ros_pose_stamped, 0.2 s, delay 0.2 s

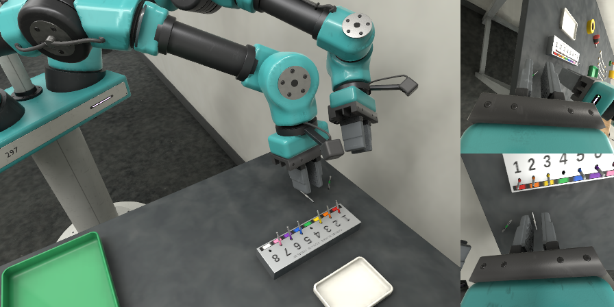R 861 52 54, 33 -13 -94, -42 -91 -2, 17. L 912 170 76, 43 -68 -59, -35 -73 59, 17. Camera 995 -351 467, -46 62 -64, 83 56 -6
right_pose: {position: {x: 0.8611, y: 0.0523, z: 0.0537}, orientation: {x: 0.961, y: -0.211, z: 0.178, w: 0.030}}
right_gripper: {position: 0.0169}
left_pose: {position: {x: 0.9120, y: 0.1704, z: 0.0757}, orientation: {x: 0.887, y: -0.084, z: 0.277, w: 0.360}}
left_gripper: {position: 0.0169}

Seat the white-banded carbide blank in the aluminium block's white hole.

right_pose: {position: {x: 0.8667, y: 0.0618, z: 0.0411}, orientation: {x: 0.960, y: -0.191, z: 0.202, w: 0.043}}
left_pose: {position: {x: 0.9121, y: 0.1715, z: 0.0755}, orientation: {x: 0.886, y: -0.082, z: 0.277, w: 0.363}}
